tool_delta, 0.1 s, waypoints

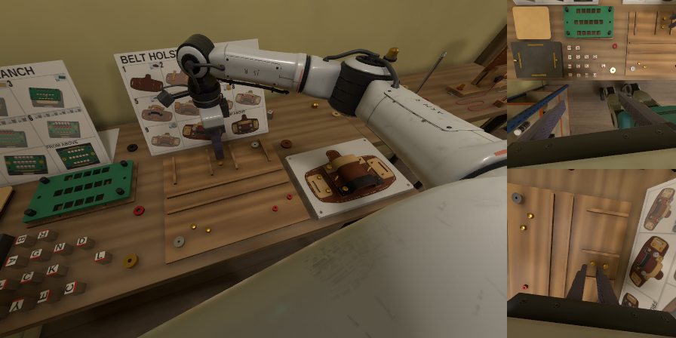R -103 409 387, 1 100 -1, -30 1 95, 23. L -378 158 0, 0 100 0, 90 0 43, 128. Base. Head -25 52. Camera 472, 0 79 62, 100 0 0

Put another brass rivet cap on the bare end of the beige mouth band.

R501502513499501501500 L500500500 B501500500 E501500
